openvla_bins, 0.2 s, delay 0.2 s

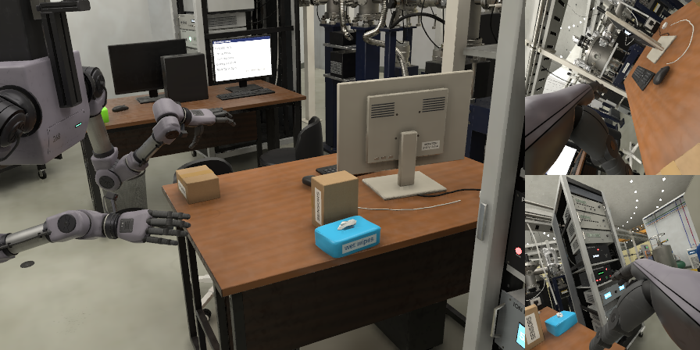R -213 121 1220, 87 18 45, 48 -21 -85, 96, tips 15 -12 123, 26 105 124, 5 106 125, -16 106 122, -40 102 103. L -178 -137 1762, 22 58 79, -84 52 -14, 96, tips 15 37 107, 29 -132 104, 5 -134 106, -19 -133 102, -45 -125 81. Base. Camera 1460, -5 -93 -36

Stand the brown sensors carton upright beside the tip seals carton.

128 128 128 128 128 128 255 128 128 128 128 128 128 128 128 128 128 128 128 128 128 128 128 128 128 128 128 128 255 128 128 128 128 128 128 128 128 128 128 128 128 128 128 128 149 91 128
